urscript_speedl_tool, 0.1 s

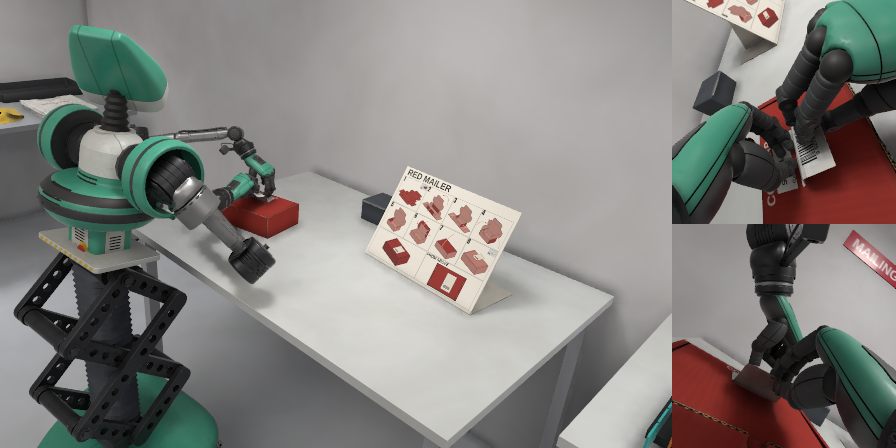R -228 740 1824, 47 57 67, 34 -82 46, 0, tips 15 41 124, 24 52 125, 6 53 125, -10 43 56, -22 41 51. L -206 769 1870, 1 100 0, -92 1 40, 7, tips 15 -37 123, 23 -60 125, 6 -58 124, -10 -40 65, -21 -39 58. Base. Camera 858, 3 42 91, 100 -6 0

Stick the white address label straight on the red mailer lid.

speedl(in_tool([0.003, -0.006, -0.014, 0.00, 0.00, 0.00]), a=5) # right
rq_move(255) # right
set_thumb([0.000, 0.000, 0.000]) # right
set_index([0.000, 0.000, 0.000]) # right
set_middle([0.000, 0.000, 0.000]) # right
set_ring([0.000, 0.000, 0.000]) # right
set_little([0.000, 0.000, 0.000]) # right
speedl(in_tool([0.006, 0.000, 0.002, 0.00, 0.00, 0.00]), a=5) # left
rq_move(224) # left
set_thumb([0.000, 0.000, 0.000]) # left
set_index([0.009, -0.006, 0.009]) # left
set_middle([0.000, 0.000, 0.000]) # left
set_ring([0.000, 0.000, 0.000]) # left
set_little([0.000, 0.000, 0.000]) # left
set_base([0.000, 0.000, 0.00])
